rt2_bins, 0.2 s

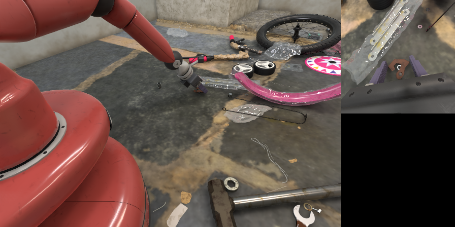R 744 79 29, 57 -23 -79, -37 -93 0, 60. Camera 87 -365 523, 54 55 -63, 66 -74 -8

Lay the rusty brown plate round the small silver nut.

0 126 127 126 128 128 128 142
